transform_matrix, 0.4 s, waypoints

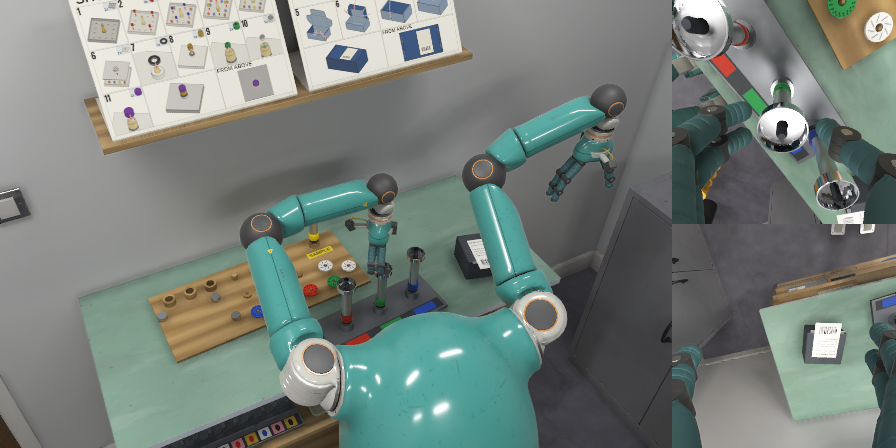R 341 -491 405, 0 0 -100, 0 100 0, 126, tips 0 -75 146, 12 74 147, -12 74 147. L 434 -24 199, 1 1 -100, 92 -40 1, 50, tips 0 34 146, 12 -33 146, -12 -33 147. Base. Camera -671 374 1376, 72 -19 -67, -26 -96 -1
right matrix: -1.000 0.001 0.003 0.341 0.001 1.000 -0.002 -0.491 -0.003 -0.002 -1.000 0.405; gripper: 0.126; thumb: 0.000 -0.075 0.146; index: 0.012 0.074 0.147; middle: -0.012 0.074 0.147
left matrix: 0.397 0.918 0.011 0.434 0.918 -0.397 0.011 -0.024 0.014 0.006 -1.000 0.199; gripper: 0.050; thumb: 0.000 0.034 0.146; index: 0.012 -0.033 0.146; middle: -0.012 -0.033 0.147
base: 0.000 0.000 0.000

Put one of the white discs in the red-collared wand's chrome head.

right matrix: -1.000 0.001 0.003 0.341 0.001 1.000 -0.002 -0.490 -0.003 -0.002 -1.000 0.405
left matrix: 0.396 0.918 0.005 0.467 0.918 -0.396 0.009 0.060 0.011 0.001 -1.000 0.218; gripper: 0.059; thumb: 0.000 0.039 0.146; index: 0.012 -0.037 0.146; middle: -0.012 -0.038 0.147
